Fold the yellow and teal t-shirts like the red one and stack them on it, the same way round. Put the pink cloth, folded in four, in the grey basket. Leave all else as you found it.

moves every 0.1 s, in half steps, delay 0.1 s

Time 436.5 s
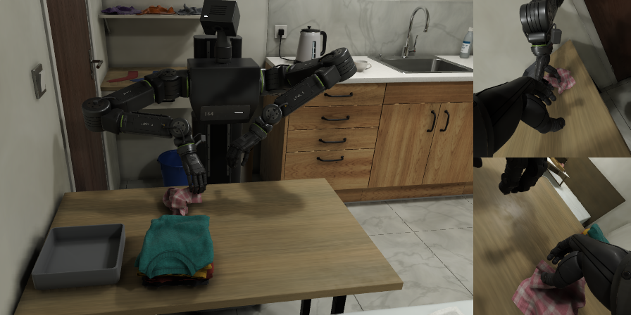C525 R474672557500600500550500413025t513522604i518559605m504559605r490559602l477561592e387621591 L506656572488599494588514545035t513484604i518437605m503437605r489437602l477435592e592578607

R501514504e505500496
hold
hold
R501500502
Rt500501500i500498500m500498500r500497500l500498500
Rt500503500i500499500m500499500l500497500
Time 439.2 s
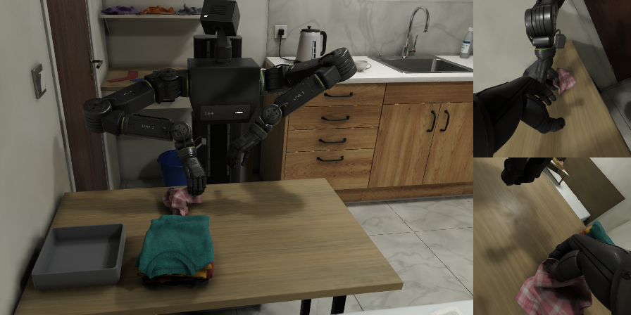C525 R474675557500600500549500413000t513539601i517548604m504548604r489547602l477549592e388621590 L506656572488599494588514545035t513484604i518437605m503437605r489437602l477435592e592578607

Rt502514494i500491496m500497498r500496500l500496500
Rt502513495m500496499
Rt503520489i499487495m500495498
Rt503522488i499486494m500494498
hold
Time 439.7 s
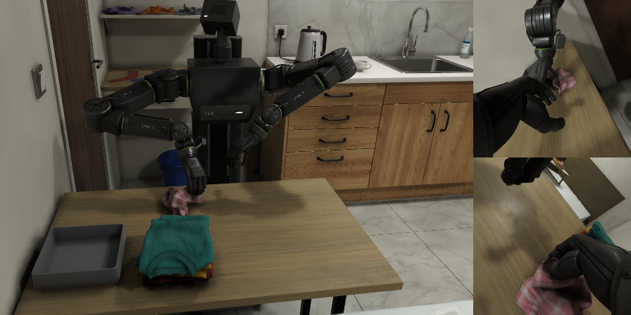C525 R474675557500600500549500413000t513540601i518546604m503547604r489544602l476546592e388621590 L506656572488599494588514545035t513484604i518437605m503437605r489437602l477435592e592578607

Ri498486494
Rt503521488i496486494m501494497r500499500l500499500
Rt503521487i497485493m501494497
hold
Ri499484493
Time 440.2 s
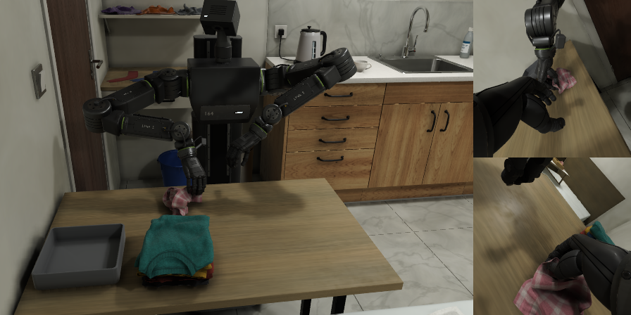C525 R474675557500600500549500413000t513542601i518547605m503546604r489543602l476545592e388621590 L506656572488599494588514545035t513484604i518437605m503437605r489437602l477435592e592578607

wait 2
Rm500494497
R501496502r500499500
R501492502
R500484500497500499500
R498476501
R496464499495500498500
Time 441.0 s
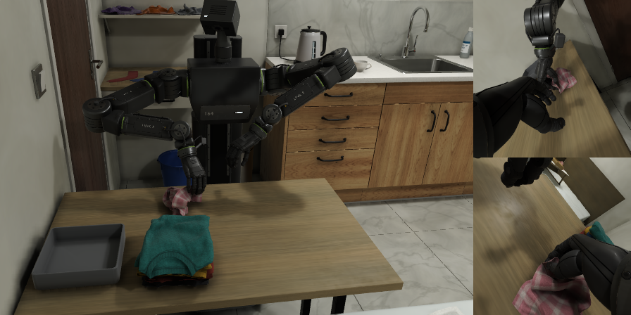C525 R474674557500600500549500413000t513542601i518547605m503546604r489542602l476545592e388621590 L506656572488599494588514545035t513484604i518437605m503437605r489437602l477435592e592578607

R493452498492500496500
R490442495492500496500
R487436492490500495500
R482434489489500493500
R476436487487498494500
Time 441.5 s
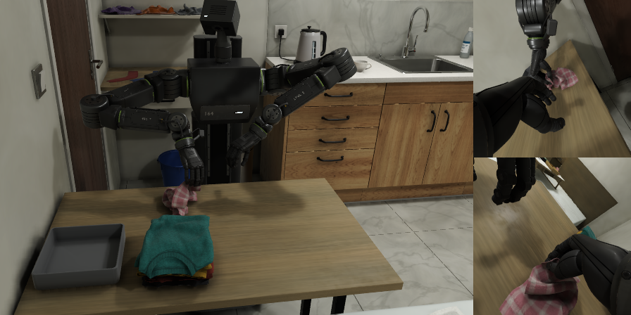C525 R472665556503600496549495413000t513542601i518547605m503546604r489542602l476545592e385618592 L506656572488599494588514545035t513484604i518437605m503437605r489437602l477435592e592578607

R471436483487498492500
R467438478485496493500
R462442475484496491500
R459448474487498492500
R459456474487498492500
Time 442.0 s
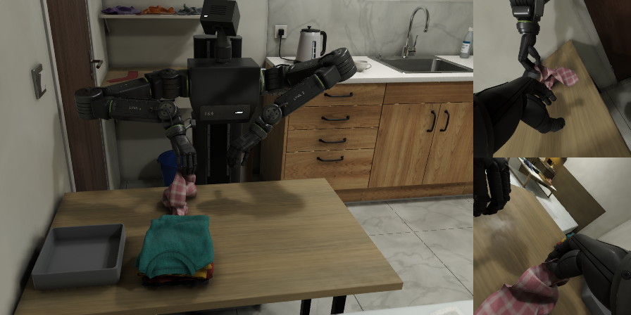C525 R467653551508599487550485415000t513542601i518547605m503546604r489542602l476545592e379613599 L506656572488599494588514545035t513484604i518437605m503437605r489437602l477435592e592578607

R464464476489498493500
R472472480
R480480486495498498500
R487488492
R493494498497500499500
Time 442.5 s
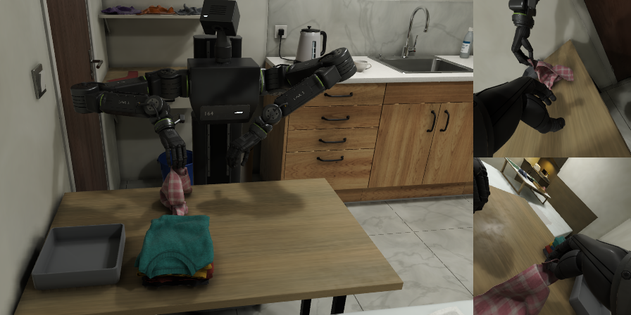C525 R460646547512597480550477417000t513542601i518547605m503546604r489542602l476545592e374611606 L506656572488599494588514545035t513484604i518437605m503437605r489437602l477435592e592578607

R498496501
hold
hold
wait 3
L496500501i500501500l500501500
L490500501500498500500r500501500
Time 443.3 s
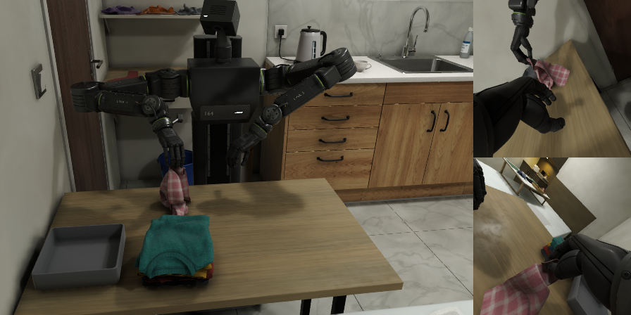C525 R459645546513597479550476417000t513542601i518547605m503546604r489542602l476545592e374610607 L506656572488599494588514545035t513484604i518437605m503437605r489437602l477435592e592578607

L476502498499494503500t500496500i500503500m500501500
L465504495497490503500t500499500i500501500l500501500
L448506491496486506500t500496500i500502500m500501500
L437508488496482506500t500500501i500501500m500501500r500501500l500501500
L425514484494478506500t500497500i500503500l500501500
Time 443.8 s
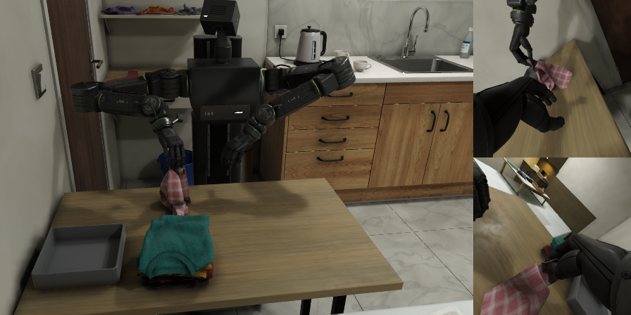C525 R459645546513597479550476417000t513542601i518547605m503546604r489542602l476545592e374610607 L499657571487599492585515550030t513482604i518439605m503438605r489438602l477436592e591584604

L419518481494476508500t500501500i500501500m500502500r500502500l500502500
L416522478493474509500e437580446
L417526476493474509500t499500500e432576450
L419530475493474509500t500499500m500501500r500501500e427574455
Re500498500 L422534476493474509500i500501500m500501500r500501500l500501500e427574460
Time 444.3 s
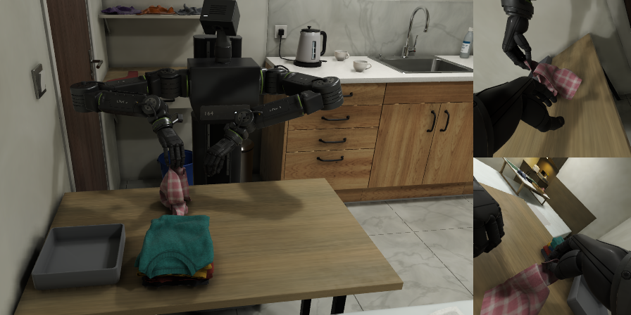C525 R459645546513597480550476417000t513542601i518547605m503546604r489542602l476545592e374610607 L484662567484598486576521562029t512481604i517441605m503440605r489440602l477438592e582599593

L426538475493472509500t500496500i500503500m500501500e423574468
L429538474493472509500t500499500i500501500m500501500r500501500l500501500
L438544473492472507500t500496500i500502500m500501500r500501500l500501500
L444546473494474506500t500501500i501500500m500499500r500501500l500502500
L455544475493476505500i501500500m500501500
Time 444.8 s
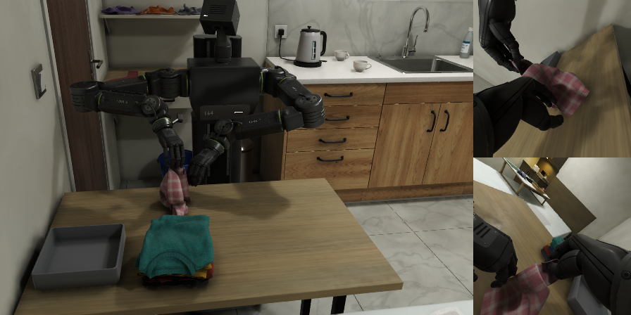C525 R459645546513597480550476417000t513542601i518547605m503546604r489542602l476545592e374610607 L470669561483596479562527574024t513478604i517443605m503441605r490441602l477439592e567613587

L465540478495480504500t500501500i500499500
L476530485494486502500
L485520488496490501500
hold
L497506499
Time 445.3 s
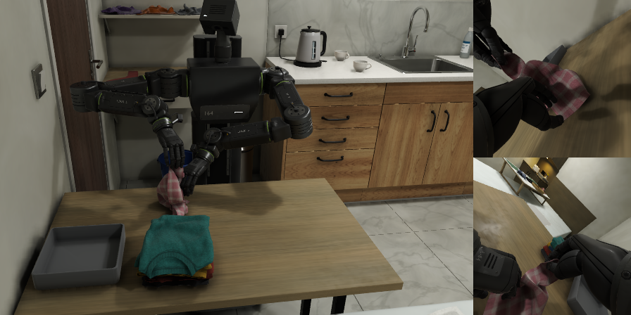C525 R459645546513597480550476417000t513542601i518547605m503546604r489542602l476545592e374610607 L463676557483595475552530580025t513479604i518442605m503442605r490441602l477440592e557622586

hold
L501500502
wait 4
L503498501
hold
hold
hold
R501500502 L501500502499500503500t500499500i500501500r500503500l500502500
R501504502 L500502500497500503500r500501500l499500500
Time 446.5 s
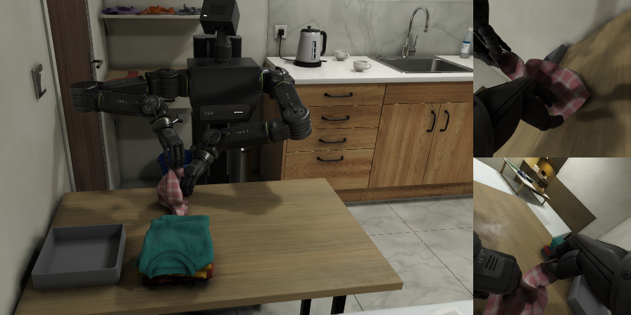C525 R459645546513597480550476417000t513542601i518547605m503546604r489542602l476545592e374610607 L463676556484595474552531580025t513479604i518442605m503442605r490441602l477440592e557623586

R501506502 L499504498495500504500r500502500l500501500
R501508504 L499508496493502505500m500501500r500499500l500499500
R501510504 L496510495491502505500m500499500r500501500l500501500
R503512503 L495512493489502506500i500501500m500501500r500500499e499514503
R503512501 L495512493489502506500m500499500r500501500
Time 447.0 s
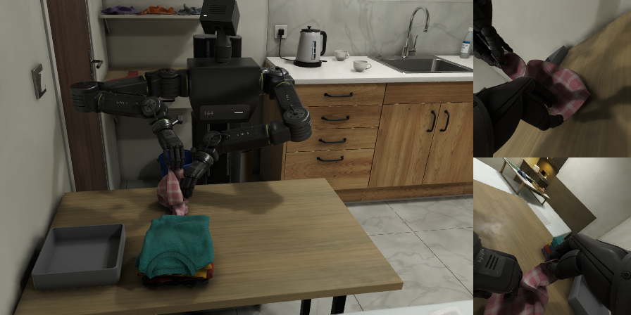C525 R459647546513597479550476417000t513542601i518547605m503546604r489542602l476545592e374610607 L463677555481594471552534579023t513478604i518443605m503443605r490443602l477441592e557626587

R503510501 L495510493489502506500t500495499i500503500m500501500r500505500l500505500
R501508502 L496508495492502507500t500499500i500501500m500501500r500500501l500500499
R501506504 L497506497r500499500l500499500
R501504504 L499504498495500504500i500499500
L500502500
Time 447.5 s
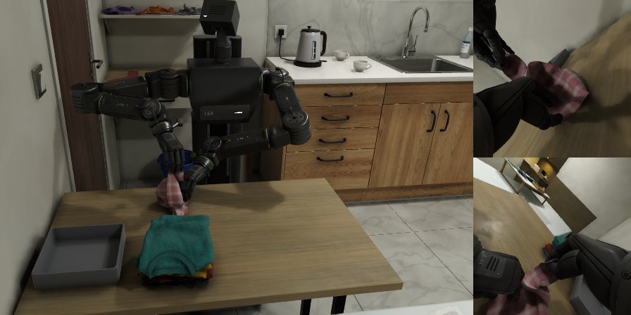C525 R459649546513597479550476417000t513542601i518547605m503546604r489542602l476545592e374611607 L461680554477591466551541576020t513476604i518445605m503443605r490445603l477443591e557629588

Lt500501500
hold
L501500502500500500500
hold
Lt500502500
Lt500502501
hold
Lt500503501
L500500500507500495500
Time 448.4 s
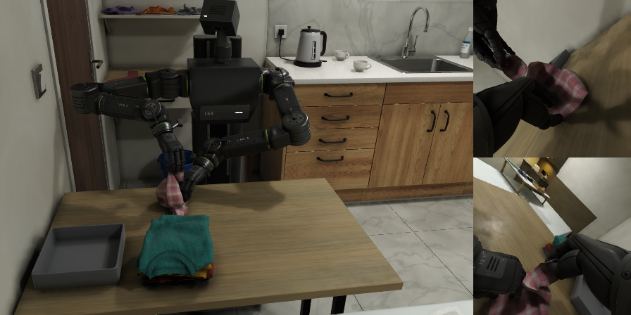C525 R459649546513597479550476417000t513542601i518547605m503546604r489542602l476545592e374611607 L461680554476591465551542575020t512476605i518444605m503443605r489443602l477442592e557629588

L499502498514500491500t500504500i500499500r500499500l500499500
L499502496519500487500
L499502496521500486500t500505500m500499500
L499502496521500486500
L497502497523500486500t500506501i500499500
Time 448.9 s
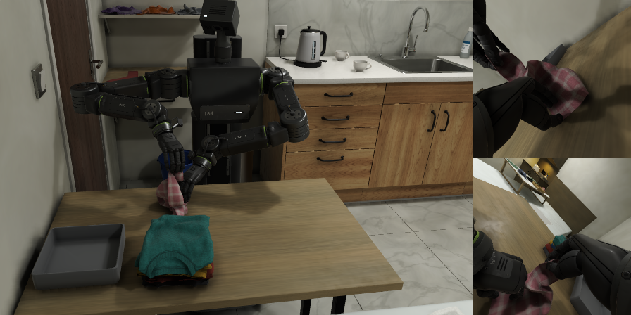C525 R459649546513597479550476417000t513542601i518547605m503546604r489542602l476545592e374611607 L461680553483595474553531579021t513477604i518443605m503443605r489443602l477441592e555626586

L497502497523500486500
L497504497523500486500t500506501r500499500l500499500
L499504498523500486500t500506501
L499504498523500486500t500507501m500499500
L499504498522500484500e476496498
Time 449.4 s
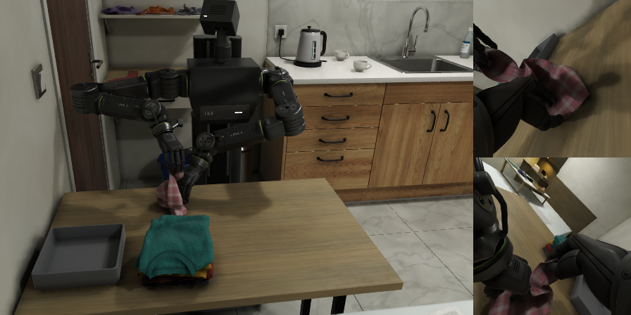C525 R459649546513597479550476417000t513542601i518547605m503546604r489542602l476545592e374611607 L461681553492599489555513582023t513478604i518442605m503442605r489442602l477440592e550620585

L497506499521500486500e479514501
L498504501516500490500t500505501
L501504502
Lt500503501i500499500
hold
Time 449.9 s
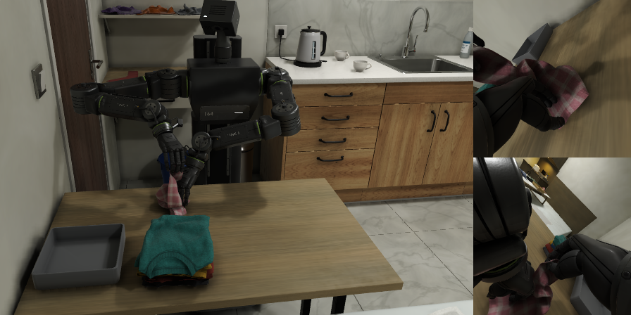C525 R459649546513597479550476417000t513542601i518547605m503546604r489542602l476545592e374611607 L460681552499600500556500583028t513483605i518443605m503442605r489442602l477440592e547620585

Lt500501500
Lt500501500
Lt500497499i500501500m500502500r500501500l500501500
L500502500t500492499i500502500m500501500r500505500l500505500e499514503
L499502498t501484496i500506498m500503499e499522504
Lt502477492i500511497m500505498r500504500e499522504
L499502498t503473488i499515495m500507497r500503500l500503500e498524505
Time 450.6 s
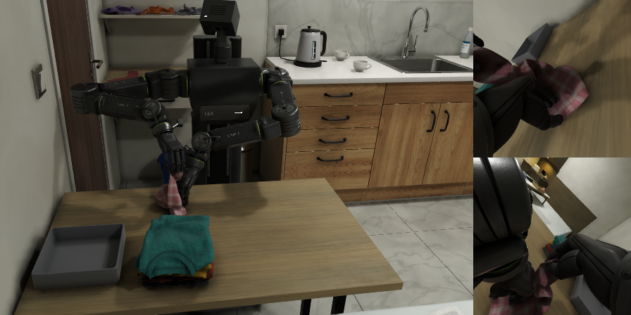C525 R459649546513597479550476417000t513542601i518547605m503546604r489542602l476545592e374611607 L460681552500600500556500583019t513475604i518444605m503443605r489445602l477444592e547621585

L499500498t503480490m500506498e498524505
L499500496t498515506i500494503m500498502r500501500l500501500e498524505
Lt499515507i501495502r500502500l500502500e498524505
L499500496t500505504i501501501m500499502r500503500l500503500
Lt500505502i501500501m500503501r500501500l500501500e496524506
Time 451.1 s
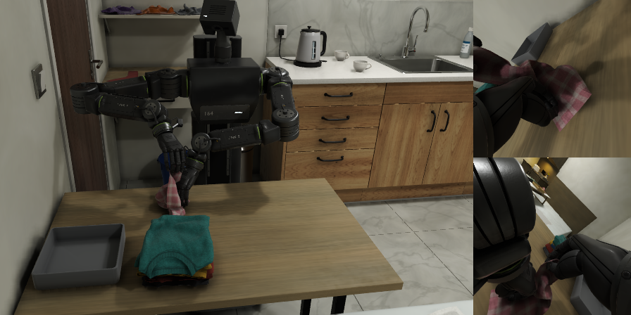C525 R459649546513597480550476417000t513542601i518547605m503546604r489542602l476545592e374611607 L460682551500600500556500583006t513467602i517450604m503447604r489448602l477447592e547625586

L499500496t501494499i500502500m500501500r500502500l500502500
L499500498t502483493i499507497m500504498r500503500l500503500e496526508
L499500498t503474487i499512495m500506497e494524506
Lt502481490i500509496m500505498e496520506
Lt502488494i500509497m500502500
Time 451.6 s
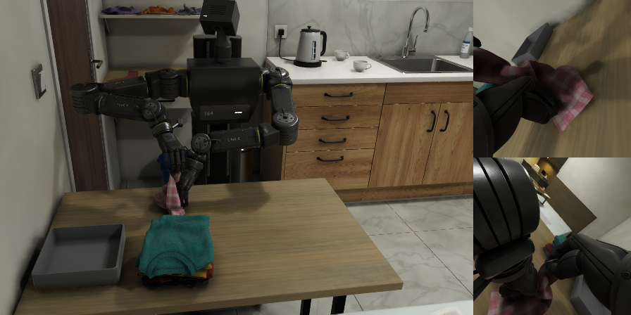C525 R459649546513597480550476417000t513542601i518547605m503546604r489542602l476545592e374611607 L459682550500600500556500583000t513459600i517453604m503452603r489452602l476451592e546629587

Lt500513505i500498502m500496503r500499500l500499500
L501500502t501505502i499501500m500498501r500501500l500501500
Lt500508504i500499501m500499502r500503500l500503500
Lt500501503i500503501m500504501r500505500l500506500
Lt500501502i500502501r500506500l500506500
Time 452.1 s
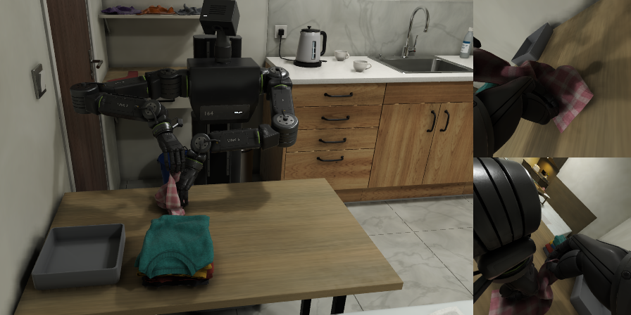C525 R459649546513597479550476417000t513542601i518547605m503546604r489542602l476545592e374611607 L459682550500600500556500583000t513463602i517453604m503451604r489454602l476452592e546631587

Lt500497500i500504500m500505500r500506500l501506500
Lt500494500i500505500m500506500r500505500
hold
Li500505499m500505500
Lt501493498m500503499
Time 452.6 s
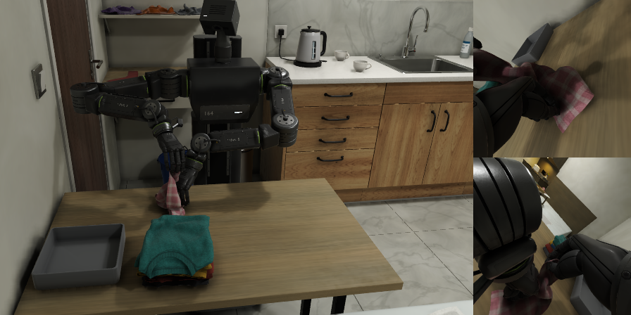C525 R459649546513597479550476417000t513542601i518547605m503546604r489542602l476545592e374611607 L459681550500600500556500583000t512464605i518456606m503458606r489461603l477460592e546630587

Lt502481493i499511496m501506497
Lt504469485i498517492m501509495
Lt505464480i497520490m501510494
Lm500509495
Lt506469482
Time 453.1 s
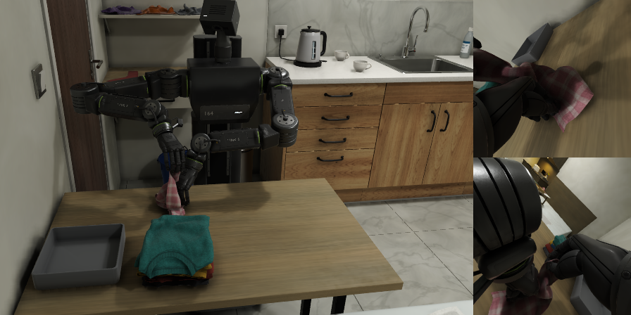C525 R459649546513597480550476417000t513542601i518547605m503546604r489542602l476545592e374611607 L459681550500600500556500583000t512459604i518458606m504461605r489462603l477460592e546631587

hold
Lm500509495
Lt505469482
hold
hold
hold
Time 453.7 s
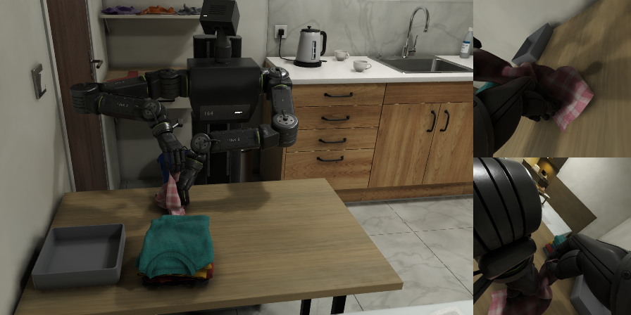C525 R459649546513597479550476417000t513542601i518547605m503546604r489542602l476545592e374611607 L459681550500600500556500583000t512456603i519458605m503461605r489462603l477460592e546631587

hold
hold
hold
hold
Lt506472483
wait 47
L503500503t505476486i497517491m501507496
L503496503499498498500
R500498500 L503494503499496498500t505475485i497518491
L501492504500494500500t502483491i497513494m499504497r500498500l499498500
R499498498 L501490504500494500500t500497498i498507497m498502498r500497500l499496500
R499500498 L501492504498492501500t499513502i498496500m498492500r500492500l499492500
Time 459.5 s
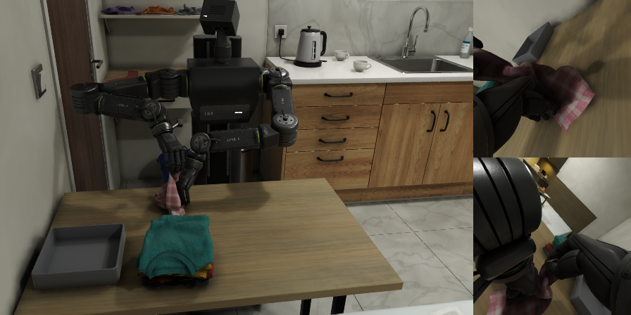C525 R459649546513597480550476417000t513542601i518547605m503546604r489542602l476545592e374611607 L459681550500600500554500584000t514455603i520457606m505461605r489462602l477460592e546630587

R499500496 L501496504498492501500t499510502i497498501m500496501r500496500l500497500
R496502495 L501498502498492501500t500514502i499495500m500493501r500492500l500494500
R496502495 L499498503498492501500t500511503i499500500m500495502r500498500l500499500
R494502494 L499498503498492501500t500515502i499494499m500490501r500493500l500495500
R495502493 L499498503498492501500t500511503i499498500m500493502r500499500l500499500
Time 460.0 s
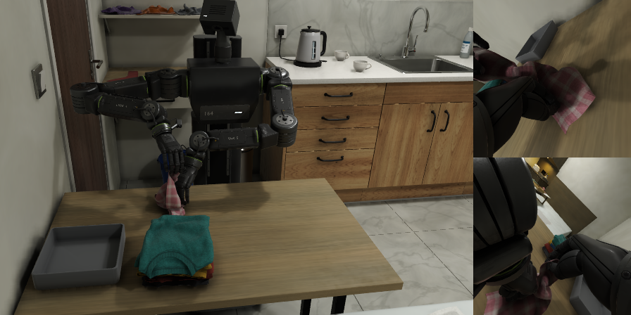C525 R458650545513597480550476417000t513542601i518547605m503546604r489542602l476545592e374611607 L459680551500600499550501587000t513458602i519455606m504460603r489453602l477452592e545630587

R495502493 L499498503500492500500t500515503i499493500m500490502r500494500l500495500
R495502493 L499498503500492500500t500505501i499498500m500496501r500499500l500497500
R496502495 L501498502500492500500t500508500i500493499m500492500r500493500l500492500
R497500497 L501500502498492501500t500501500i500499500m500498500r500499500l500498500
R499500498 Lt500506500i500494500m500494500r500494500l500494500
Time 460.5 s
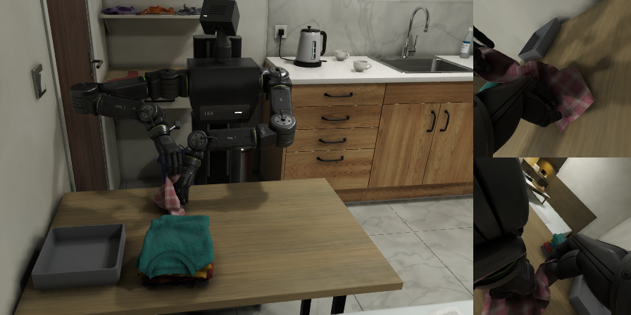C525 R457650543513597480550476417000t513542601i518547605m503546604r489542602l476545592e373611607 L459680551500600499545501589012t513473605i517448605m504449605r489448602l477447592e544631587

L501502502497496503500t500507500i500494500m500494500r500494500l500494500
L501504504
R501498502 L501506504496498501500t500504500
L501506502496498501500
L501504502
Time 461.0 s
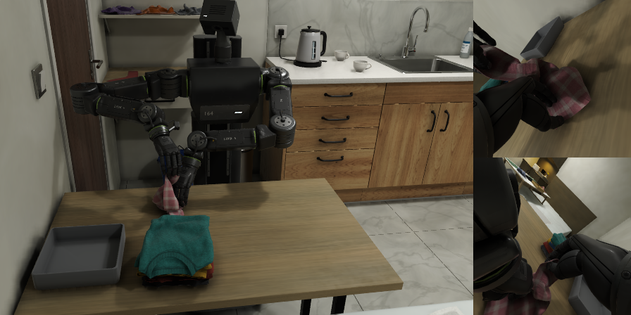C525 R457650543513597480550476417000t513542601i518547605m503546604r489542602l476545592e373611607 L459681551499600498542503590027t512481604i518441605m504441605r489440602l477439592e544632588

L501502502498500501500
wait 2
L503502501498500501500t500498500i500501500m500501500r500501500l500501500
L502502499t501493499i500502500r500506500l500506500
L499502498t501486497i500506499m500503499
L499502498496500501500t502477493i500510497m500505498
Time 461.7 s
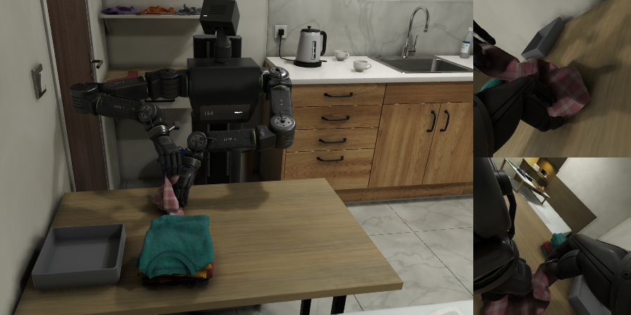C525 R457650543513597479550476417000t513542601i518547605m503546604r489542602l476545592e373611608 L459681551498600496542504591027t512481604i518442605m504441605r489442602l476440592e544632588

L499500498t503473489i499514496m500508498r500503500l500502500
L499500498t502479490i499512496m500507498l500502500
L499498498496500501500t502488495m500506499r500503500l500503500
L499498498t502490496i500510497r500503500l500504500
L499498498t502491496m500504499r500503500
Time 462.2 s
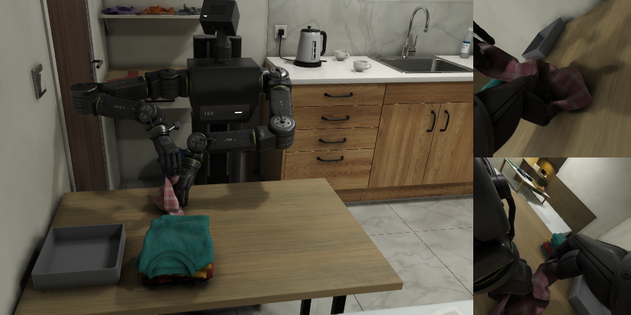C525 R457650543513597480550476417000t513542601i518547605m503546604r489542602l476545592e373611608 L458682550498600494542506591000t514459599i517448604m504449603r489448602l476446592e544633588

L499500498499500503500t501493497i500510497m500503499r500503500l500503500
Lt500496499i500508498m500502500
Lt500500501i500506499r500502500
Lt500502501i500505499m500501500l500501500
Lt499504502i500503499r500502500l500502500
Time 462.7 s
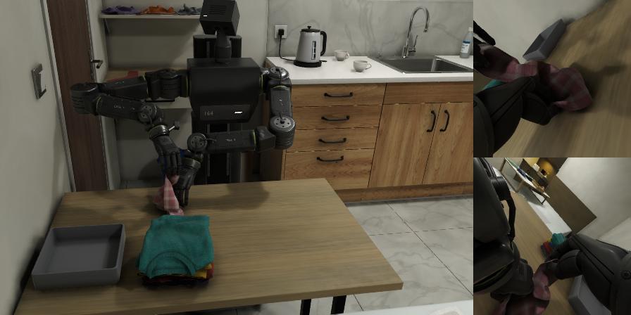C525 R457650543513597479550476417000t513542601i518547605m503546604r489542602l476545592e373611608 L458682549497600493542508590000t514461600i518449605m504450604r489452602l476450592e544633588

Lt499505502i500502500m500500501
Lt499505502i500501500m500499501
L503498501t500505502i500499501
hold
Lt500503501
Lr500501500l500501500
hold
L500500500t500502501r500499500l500499500
Li500501500m500501500r500497500l500497500
L499500498t500497499i500502499r500500499l501500500
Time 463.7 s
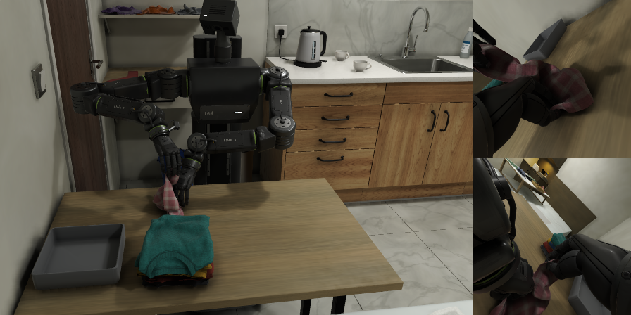C525 R457650543513597479550476417000t513542601i518547605m503546604r489542602l476545592e373611608 L458682549496600493542507590006t513468603i518450605m504450605r489454602l476452592e544633588

L499500498t501490496i499506498m500502499r500502500
L499500498t501486495i499507498m500503499l500503500
hold
Lt501491497
Lt503483492i500511496m500504499
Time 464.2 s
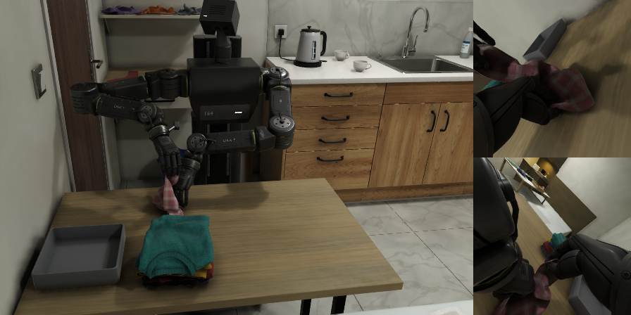C525 R457650543513597480550476417000t513542601i518547605m503546604r489542602l476545592e373611608 L457682548497600493542507590000t513464602i517452605m503452604r489455602l477454592e543633588

Lt504477487i499515493m500506497r500501500
Lt504476486m500506497l500501500
Li499516493r500501500
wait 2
Lt505476487i503517493m501506498r500501500
hold
Ll500501500
Lt505476486i503518493
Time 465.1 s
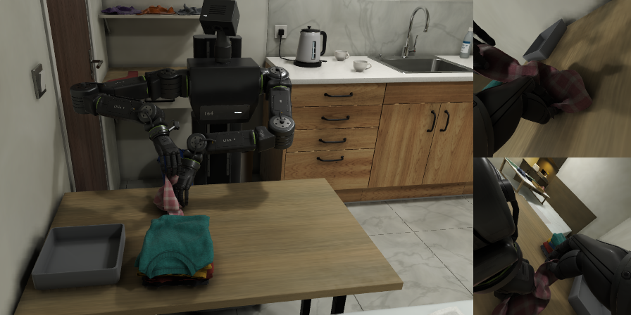C525 R457650543513597479550476417000t513542601i518547605m503546604r489542602l476545592e373611608 L457682548496600493542507590000t512462602i514451605m503454604r489457602l477455592e543633588

Lr500501500
Lt505475486m501507497
Ll500501500
L503498501i503518492
R501494502 L506496504498502501500
R501486502 L511490507498504501500i503519492
R499474503 L518482511498506501500
R499464503 L526470514496508501500
R498456501 L536460517496510501500r500501500e549478496
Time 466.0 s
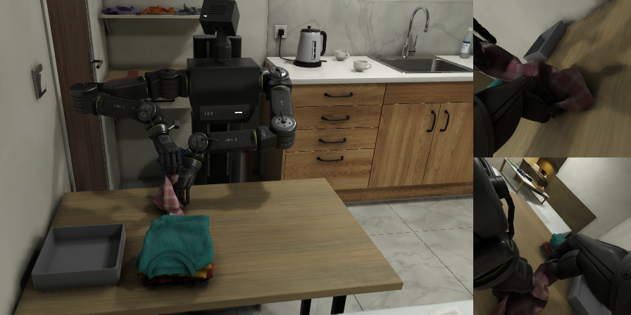C525 R457649543513597480550476417000t513542601i518547605m503546604r489542602l476545592e373611608 L459681549496600493543508590000t513462603i515451606m503455604r489458602l477456592e545633588

R498450501 L545452518494514502500e560472496
R501448502498502501500 L552444516495516504500l500501500e569466497
R503450501 L555440513495516504500
R507452502497502499500 L557436512495516504500
R509454501497502499500 L559436511495516504500
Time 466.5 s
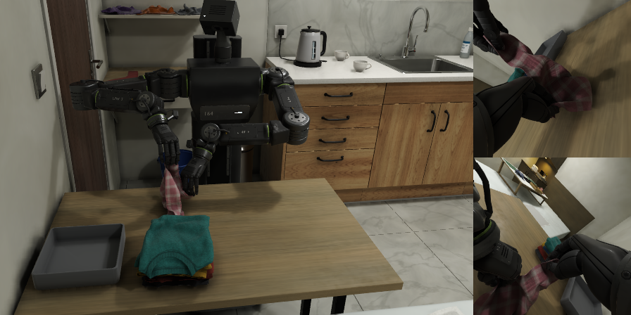C525 R456640542512597479549476417000t513542601i518547605m503546604r489542602l476545592e373609608 L467672551494599490551512585000t514461603i516451606m503455604r489459602l477457592e557628587

R509456501497502499500 L559434511495518504500
R511458500497502499500 L558434509495518504500
R513460500497502499500 L558434509495518504500
R513464500497502499500e510486486 L558436509493516505500
R515466499497502499500e510484486 L558438509493516505500
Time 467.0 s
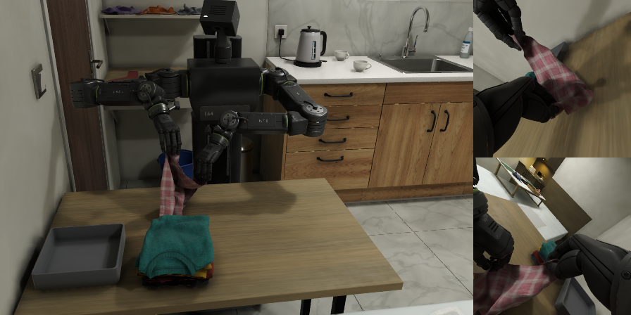C525 R458632542513597477548474416000t513542601i518547605m503546604r489542602l476545592e374607606 L478659553490599487560517578000t514461602i516451606m503455604r489459602l477457592e571621590

R517468500497502499500 L560438509495516504500
R520470502497502499500 L562440508495514504500
R524472502497502497500 L564442507497512503500
R529474503495502498500 L566444507497510503500e566462538
R535474505 L568448506497510503500
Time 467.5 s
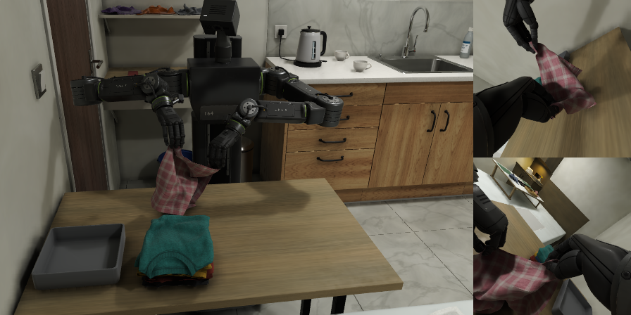C525 R461626542514596476547472416000t513542601i518547605m503546604r489542602l476545592e376605603 L489647554485598484567521571000t514461602i516451606m503456604r489459602l477457592e585614595

R542476506496502499500 L571448503497508503500
R549476506496504499500 L573450502497508503500
R553478507 L572450500499508503500
R555480506497502497500 L572450500497508503500
R556480508497502497500 L571450498497508503500
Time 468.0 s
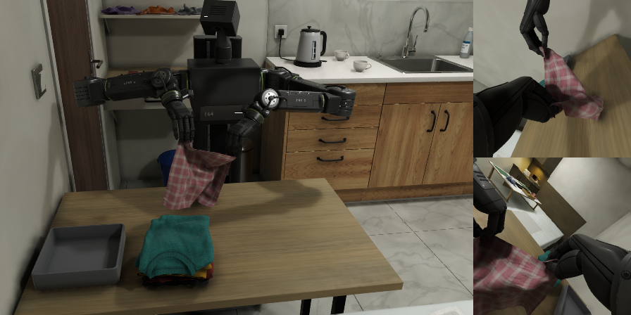C525 R469621542514595473545470416000t513542601i518547605m503546604r489542602l476545592e381603596 L503637554482597483571524567000t514461602i516451606m503456604r489459602l477457592e597608604

R556480508495502498500 L571448498497508503500
R554480509495502498500 L569448497497508503500
R552480509495502498500e541478465 L567446498497508503500
R548482509e539466472 L564444497497508503500
R543482508e536460477 L561442498497508503500
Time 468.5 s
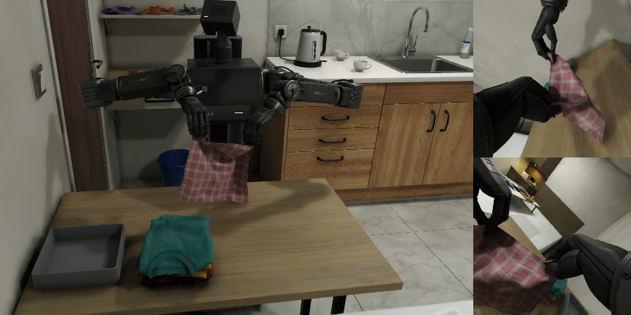C525 R479618543515594470543467416000t513542601i518547605m503546604r489542602l476545592e389601588 L516628553479596483574527562000t514461602i516451606m503456604r489459602l477457592e605605613

R537484508e529466481 L556444497497506503500
R532484508e528470484 L548448498497506503500
R526488508e521474488 L539456497
R521490505e518476492 L531464498499504503500
R515494505e511478496 L521474499
